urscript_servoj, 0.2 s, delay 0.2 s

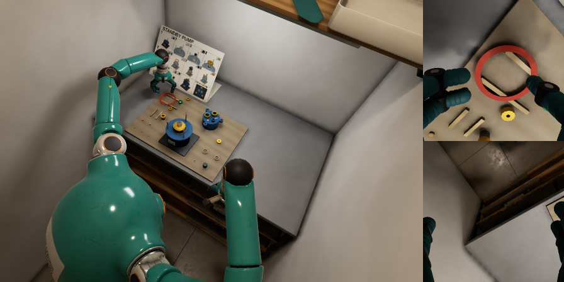R joints -5 140 76 104 -39 104 154, 325 -180 358, 0 0 -100, 0 100 0, 126, tips 0 -75 146, 12 74 147, -12 74 147. L joints 95 100 -84 64 -70 81 -37, 466 634 69, 0 -1 -100, 92 -38 1, 58, tips 0 45 144, 12 -31 132, -12 -31 132. Torso joints 401. Base. Camera 72 -377 1145, 36 45 -82, 87 -49 11
servoj([-0.0958, 2.4478, 1.3340, 1.8174, -0.6763, 1.8099, 2.6889]) # right
rq_move(0) # right
set_thumb([0.000, -0.075, 0.146]) # right
set_index([0.012, 0.074, 0.147]) # right
set_middle([-0.012, 0.074, 0.147]) # right
servoj([1.6509, 1.7398, -1.4747, 1.1254, -1.2259, 1.4094, -0.6476]) # left
rq_move(137) # left
set_thumb([0.000, 0.045, 0.144]) # left
set_index([0.012, -0.031, 0.132]) # left
set_middle([-0.012, -0.031, 0.132]) # left
set_torso([0.401])
set_base([0.000, 0.000, 0.0000])

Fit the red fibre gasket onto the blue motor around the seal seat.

servoj([1.6128, 1.7436, -1.4483, 1.0993, -1.2190, 1.4079, -1.0573]) # left
rq_move(188) # left
set_thumb([0.000, 0.029, 0.130]) # left
set_index([0.012, -0.020, 0.131]) # left
set_middle([-0.012, -0.020, 0.131]) # left
set_base([0.000, 0.000, -0.0001])
